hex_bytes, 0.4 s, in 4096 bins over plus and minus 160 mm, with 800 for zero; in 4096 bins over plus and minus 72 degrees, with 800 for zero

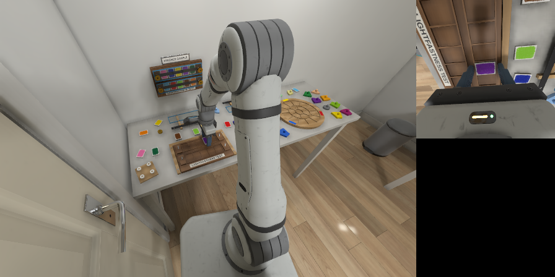R -9 593 512, -1 100 1, -37 -1 93, 55. Base. Camera 1444, 0 75 66, 100 0 0

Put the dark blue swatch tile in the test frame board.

7D886265A8037F98157F6800800800
